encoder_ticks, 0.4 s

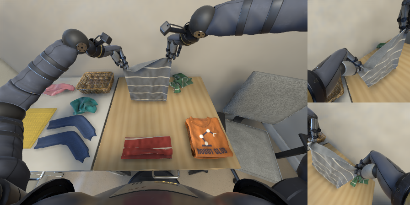R joints 129 31 -124 101 82 -42 67, 608 -73 1134, 13 14 -98, 96 23 16, 0, tips 15 41 125, 23 50 125, 4 48 126, -13 47 122, -27 49 110. L joints 70 48 -54 102 69 -64 41, 608 145 1093, 7 -37 -93, -96 22 -16, 0, tips 13 -43 125, 22 -50 126, 4 -51 126, -13 -47 122, -28 -49 110. Torso joints 702. Base. Head 0 52. Camera 126 0 1407, 61 0 -79, 0 -100 0
3519,2396,641,3198,2977,1573,2805,0,15,41,125,23,50,125,4,48,126,-13,47,122,-27,49,110,2847,2590,1431,3214,2829,1316,2520,0,13,-43,125,22,-50,126,4,-51,126,-13,-47,122,-28,-49,110,702,0,0,2048,2049,2640

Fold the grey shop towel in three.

3520,2412,628,3271,2912,1565,2883,0,17,63,116,20,37,121,5,41,123,-13,47,122,-27,49,110,2814,2629,1416,3280,2810,1337,2561,0,17,-65,116,20,-37,120,4,-44,122,-13,-47,122,-28,-49,110,703,0,0,2048,2047,2640
